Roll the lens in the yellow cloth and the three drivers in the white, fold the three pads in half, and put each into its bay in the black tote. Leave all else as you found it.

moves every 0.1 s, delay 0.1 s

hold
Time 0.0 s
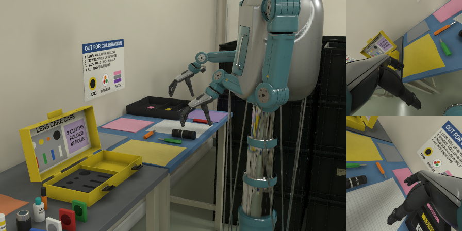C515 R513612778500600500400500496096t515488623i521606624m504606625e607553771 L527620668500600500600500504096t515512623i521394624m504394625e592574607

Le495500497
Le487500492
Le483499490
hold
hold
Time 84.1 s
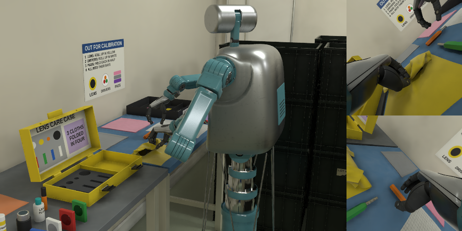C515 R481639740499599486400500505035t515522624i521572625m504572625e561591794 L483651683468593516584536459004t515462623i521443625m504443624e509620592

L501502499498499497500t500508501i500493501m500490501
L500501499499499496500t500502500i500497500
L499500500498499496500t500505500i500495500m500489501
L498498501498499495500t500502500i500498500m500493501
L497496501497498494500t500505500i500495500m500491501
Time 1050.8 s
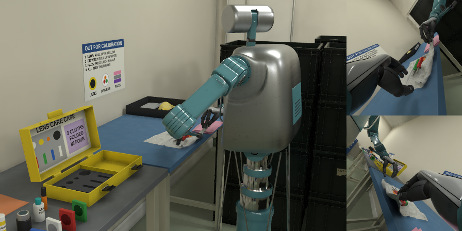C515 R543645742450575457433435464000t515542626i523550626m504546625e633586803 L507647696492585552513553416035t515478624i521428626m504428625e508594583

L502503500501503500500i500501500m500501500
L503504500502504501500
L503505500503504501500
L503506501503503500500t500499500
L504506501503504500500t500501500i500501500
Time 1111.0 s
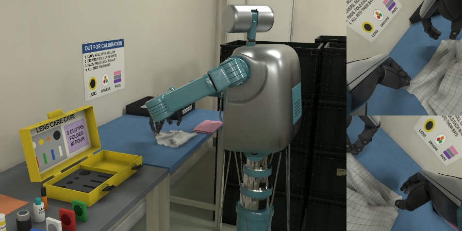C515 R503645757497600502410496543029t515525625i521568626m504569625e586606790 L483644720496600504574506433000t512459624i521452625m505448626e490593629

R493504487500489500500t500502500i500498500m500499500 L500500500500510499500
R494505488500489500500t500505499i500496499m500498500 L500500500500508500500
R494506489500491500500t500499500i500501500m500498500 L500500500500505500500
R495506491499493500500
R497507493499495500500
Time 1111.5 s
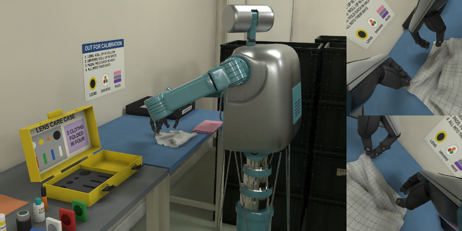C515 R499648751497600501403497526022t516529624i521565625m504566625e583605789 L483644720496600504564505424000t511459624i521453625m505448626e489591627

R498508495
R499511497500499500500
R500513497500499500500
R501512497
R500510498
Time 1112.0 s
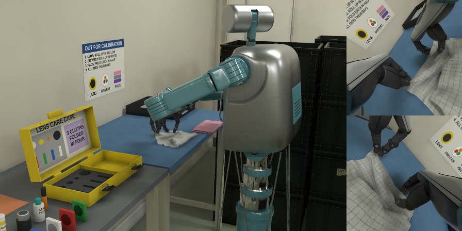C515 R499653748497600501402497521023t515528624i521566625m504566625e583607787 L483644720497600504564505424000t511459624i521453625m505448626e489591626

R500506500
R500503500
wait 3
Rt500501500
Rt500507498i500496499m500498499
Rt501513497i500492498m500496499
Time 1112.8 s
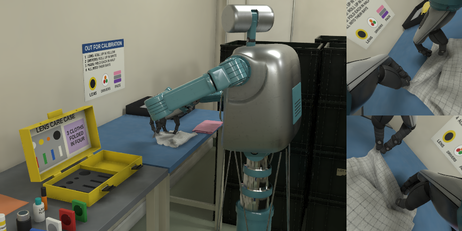C515 R499656748497600501402497521023t515528624i521566625m504566625e584608786 L483644720497600504564505424000t511459624i521453625m505448626e489591626

Rt501515495i500490497m500495498
Rt502518493i499488496m500493497
R501501500t502516493i499489496m500493497
Rt501513495
Rt502514495i500490497m500497500
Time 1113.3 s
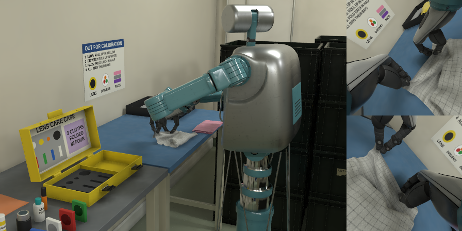C515 R499656748497600501402497521000t516543620i520557623m504558622e584608786 L483644720497600504564505424000t511459624i521453625m505448626e489591626

Rt502514494i500488496m500497500
Rt502515494m500496500
R501500499t502516493i499486495m500495499
Ri499485495
R500500500t502517493i499484494m500496499
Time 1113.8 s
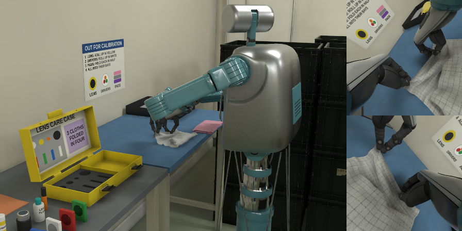C515 R499656748497600501402497521000t516545621i521558624m504554622e584608786 L483644720497600504564505424000t511459624i521453625m505448626e489591626

Rt502517492m500496499
Rt502518491i499484493m500495498
Rt502519491i499483493
hold
hold
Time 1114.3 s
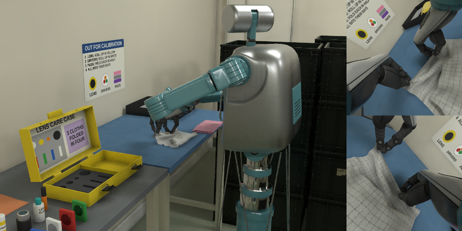C515 R499656748497600501402497521000t517545621i523557625m504552622e584608786 L483644720497600504564505424000t511459624i521453625m505448626e489591626

Ri497483493m501496498
hold
R500499500500499500500
R501497500i498482492 L500500500500501500500
R501494500500498501500m500495498 L501501500
R501492500500497501500 L501501500500501500500
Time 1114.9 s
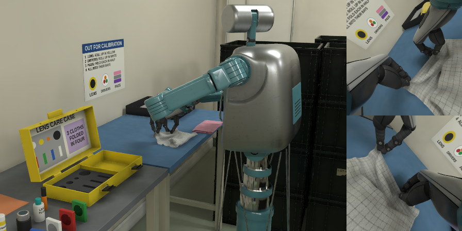C515 R499655748497600500402497520000t515545621i519557625m504552623e584608787 L483644720497600504564505423000t511459624i521453625m505448626e489591626

R501491501501497500500 L501501500500501500500
R502490501501497500500m501495498 L501500500500501500500
R502489501500497501500 L501500499500501500500
R501490501500497501500 L501500500500502500500
R501492500 L501501500
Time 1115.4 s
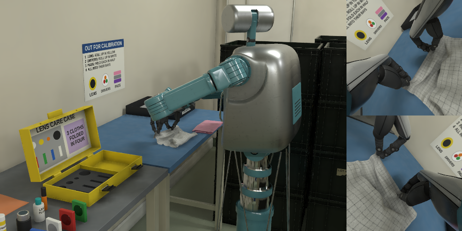C515 R500650748495600501401495515000t515545621i518557625m504552623e585606789 L484644720497600504562505422000t511459624i521453625m505448626e489591626

R501495500500499500500
R500497500500499500500
R500498500
hold
hold
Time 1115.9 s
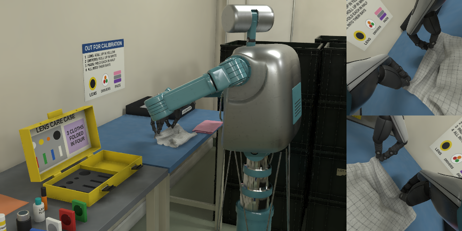C515 R500647748495600501401495513000t515545621i518557625m504552623e585604790 L484644720497600504562505421000t511459624i521453625m505448626e489591626

hold
B499500500
B490499500
B475498500
B464498500
R503498499 B462498500
B471498500
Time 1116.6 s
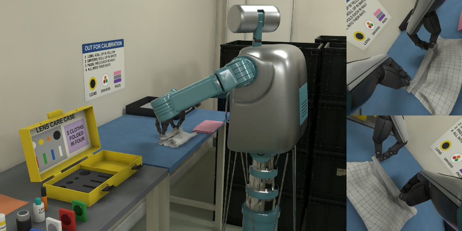C515 R509647745495600501401495513000t515545621i518557625m504552623e594604786 L492644716497600504561505421000t511459624i521453625m505448626e498591622

B487499500
hold
hold
hold
hold
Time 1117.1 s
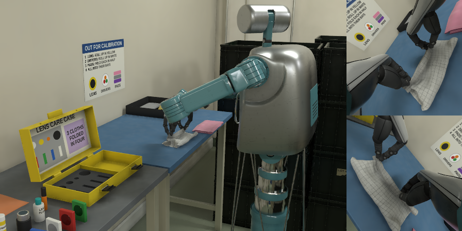C515 R516648742495600501401495513000t515545621i518557625m504552623e601604783 L499645713497600504562505421000t511459624i521453625m505448626e505592619

hold
hold
hold
hold
R502500499500500501500 L503500499
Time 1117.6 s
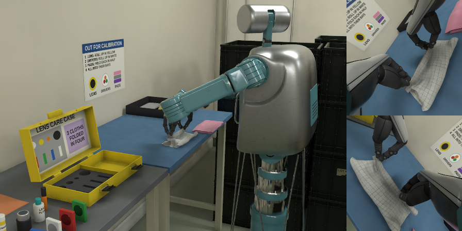C515 R516647742495600501401495513000t515545621i518557625m504552623e601604783 L499644713497600504562505421000t511459624i521453625m505448626e504591619

R504500498 L507501497501500501500
R506500498500500502500 L509502495502500501500
R507500497500500502500 L510503495502500502500
R507500497500500503500 L511503495502500502500
R506501498500500503500 L511503495502500502500
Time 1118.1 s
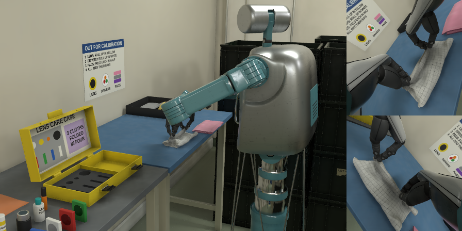C515 R518647741492600501401492513000t515545621i518557625m504552623e603605784 L503645711495600506561508421000t511459624i521453625m505448626e506593617

R506501498500500503500 L510503496502500502500
R506500497501500503500 L509503496502500502500
R506501497501500503500 L509503496503500502500
R506501498500500503500 L508503496503500502500
R505501498500500503500 L507503497503500501500
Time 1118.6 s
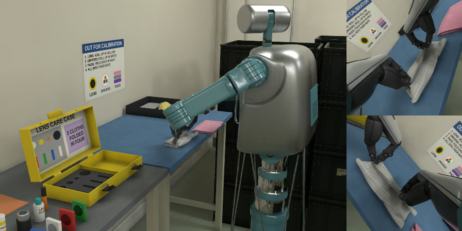C515 R521648739486599502402486513000t515545621i518557625m504552623e607607784 L508647709491599511561514422000t511459624i521453625m505448626e508597614

R504501499500500502500 L505502498502500501500
L503501499
hold
hold
R501501499501500501500 L502501499
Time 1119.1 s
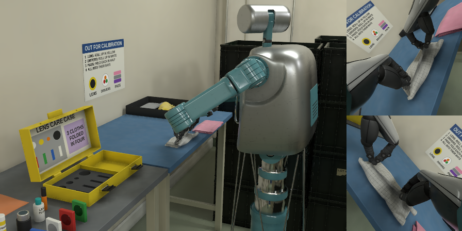C515 R523648739483599502402483513000t515545621i518557625m504552623e610608784 L510647708490599514561517422000t511459624i521453625m505448626e509599612

R503501498 L503501498501500501500
R504501498500500502500 L505502497
R505501498 L506503497501500501500
R506502498500500502500 L507503497501500501500
R506502498 L507502497502500501500
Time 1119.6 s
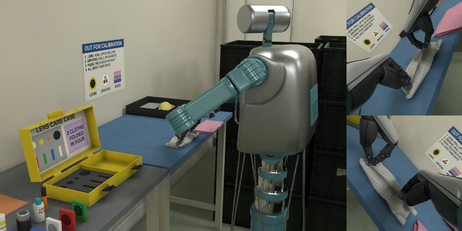C515 R524648738481598502403481513000t515545621i518557625m504552623e611609784 L512648707488598515561519423000t511459624i521453625m505448626e510600611

R505502498500500502500 L507502497502500501500
R505502498 L506502498e501501498
R504501499501500501500 L504502498501500501500e500500499
R503501499 L503501499
R501501499500500501500 L502501499
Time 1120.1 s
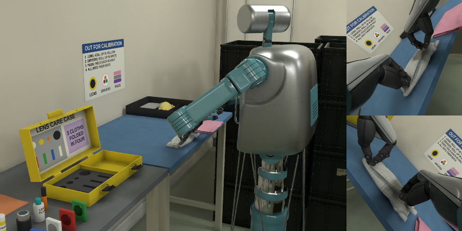C515 R527649737478598503403478512000t515545621i518557625m504552623e614610784 L515649706487597518560522423000t511459624i521453625m505448626e511601609

hold
hold
R501500500 L500500499t507470486
R502500500t502512495i502486495m500498499 L501500499t506476490i498512494m500508496
R502500500t501499500i503496498m500504501 L502500498t504493497i500497500m499499498
R503500500t500490503i502502500m500507502 L502500498t503499499i499494501m499499499
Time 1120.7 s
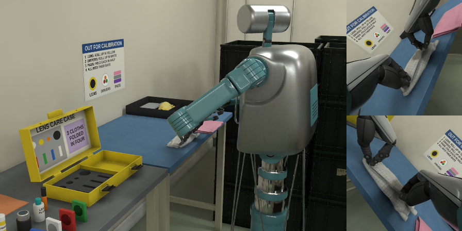C515 R527649737477597503403477512000t515545621i519557625m504552623e615610784 L516649706486597518560522423000t512459625i522453625m505448626e512602609

R504499499t499485503i501506500m500510502 L503500497500500501500t502507500i496488501m500494500
R505499499500500501500i500505501m500506502 L504499496501500501500t503505500i498493500m500497500
R506499499500500502500t500491501i500506501m500506501 L505498495502500501500t502510500i498490499m500493500
R507498500501500503500t500497500i500502500m500502500 L505497496502500502500t501503500i500497500m500498500
R508495501501500503500t500497500i500503500m500504500 L505495496502500502500t500507500i500494500m500493500
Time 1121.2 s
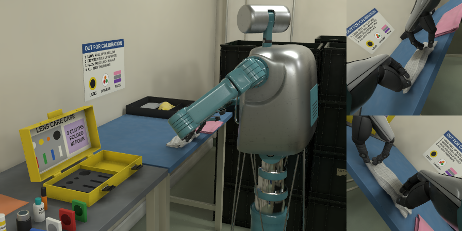C515 R530649736476597503404476512017t515530625i521562625m504562626e617610784 L518649704485597519560524424007t515464624i521442625m504442625e513602607

R508492502500501503500t500499500m500502500 L505492496503499502500t500503500m500496500
R508488503500502503500t500497500i500504500m500504500 L505488496503498502500t500506500i500494500m500493500
R508485504501503503500i500502500m500502500e506495505 L505485496503497502500t500503500i500497500m500497500
R508483505501503504500t500497500i500503500m500503500e505494505 L505483496502497502500t500505500i500496500m500496500
R507483505500503503500 L504483496502497502500
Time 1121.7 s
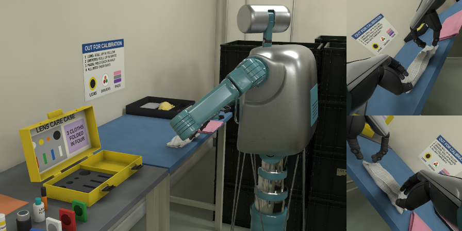C515 R534644738470595505406470514025t515527624i521567625m504567625e622609786 L520644702481595524561530427023t515472624i521434625m504434625e514603605

R506486504500503502500t500498500i500502500m500502500 L503486498502497502500i500497500m500497500
R504489503501502502500 L502490498
R503494501 L501494499
R501498500
L500500500
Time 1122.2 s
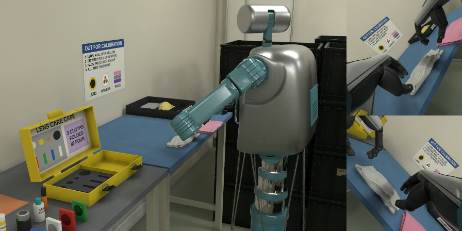C515 R537637740466594507408466518030t515525624i521569625m504569626e624607787 L522637701478594525563534430029t515475624i521431625m504431625e514604605

hold
Rt500498500i500502500m500502500 L500500500500499500500t500503500i500498500m500498500
R498500502499501499500 L498500501500498499500
R497501504498501498500t500498500i500502500 L495501503499496498500t500504500i500497500m500497500
R495501505498502497500t500497500i500503500m500503500 L493502504499495498500i500497500m500497500
R495502505498502497500i500502500m500502500 L493502504499494497500t500504500i500497500m500497500e497499510
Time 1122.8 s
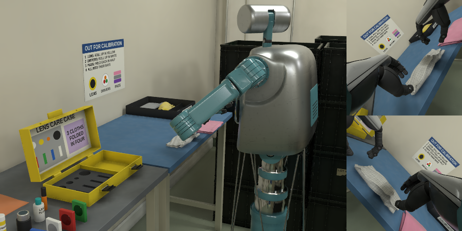C515 R536637740468595506407467519033t515523624i521571625m504571626e623607788 L521637701478595524565532432034t515478624i521429625m504429625e514604607

R495502505498502497500t500495500i500505500m500505500 L492502504498493496500t500504500i500496500m500496500
R494502506498502496500t501498500i500502500m500502500 L491502504498493496500
R494503507498502496500t501494500i500506500m500506500 L490503505498493496500t500505500i500495500m500495500
R494503506497502496500t500498500i500501500m500501500 L490504504498493496500t500503500i500497500m500497500
R494504506497503496500t500493500i500506500m500506500 L491503505499493495500t500507500i500494500m500494500
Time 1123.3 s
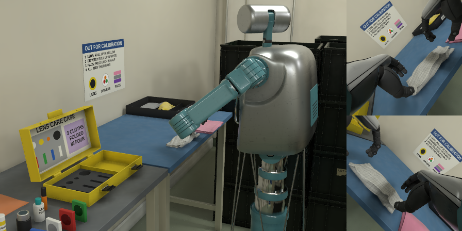C515 R533638743474597503406474524043t515519624i521576625m504576626e620606788 L516639703482597518575526440044t515483624i521423625m504423625e513604612

R493504506498503496500t500498500i500501500m500501500 L491504504499493495500t500503500i500498500m500498500
R493504506498502496500t500493500i500507500m500507500 L491504504498493495500t500507500i500494500m500494500
R494504505497501496500t500498500i500501500m500501500 L492505504498494496500t500502500i500498500m500498500
R495505505497502496500t500493500i500506500m500506500 L492504504499495496500t500507500i500493500m500493500
R496505504498502496500t500498500i500502500m500502500 L493505503499496496500t500501500i500499500m500498500
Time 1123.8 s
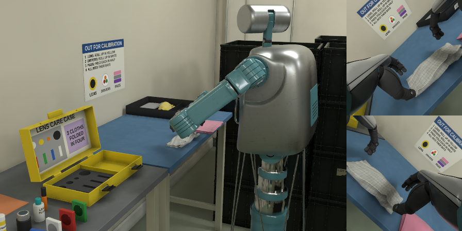C515 R530641746482598499406483529056t515511624i521582625m504583626e617605788 L512641705489598514584517449059t515490624i521416625m504416625e513605617

R496505503499501496500t500493500i500507500m500507500 L494505502499497496500t500506500i500494500m500494500
R496505503499500497500t500498500i500502500m500502500 L496505502498498497500t500502500i500499500m500499500
R497505502499500497500t500493500i500507500m500507500 L497505502498499497500t500507500i500493500m500494500
R498506501499500497500t500497500i500502500m501502500 L497505502499500497500t500502500i500499500m500499500
R498507501499500497500t500492500i500507500m501507500 L497507501499500497500t500506500i500494500m500494500
